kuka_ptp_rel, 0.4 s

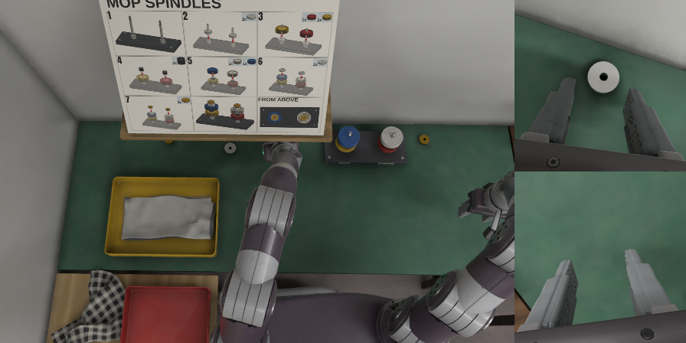R joints 42 19 4 117 0 40 -26, 319 -419 131, -1 0 -100, 26 96 0, 49. L joints -19 32 38 75 -93 14 -69, 599 55 29, 60 4 -80, 6 -100 0, 50. Torso joints 635. Base. Camera 79 144 1287, 32 -2 -95, -8 -100 -1

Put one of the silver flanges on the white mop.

L: PTP_REL {A1 0.22, A2 1.03, A3 -1.10, A4 -0.14, A5 0.65, A6 -0.13, A7 -0.85}
